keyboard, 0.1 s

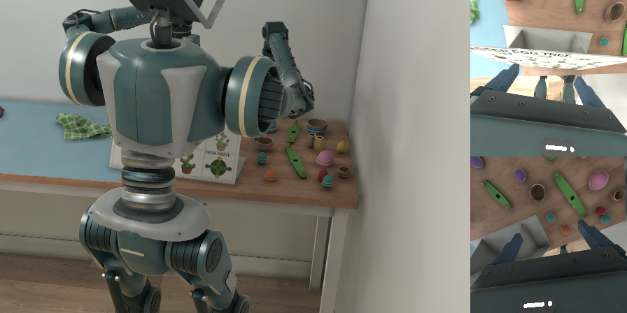R 136 673 1709, 0 100 0, 93 0 -36, 110. L -149 594 1679, 0 100 0, 93 0 -36, 110. Base. Camera 1708, 2 47 88, 100 -3 0

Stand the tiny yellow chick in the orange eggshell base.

B 5 10 -0.4
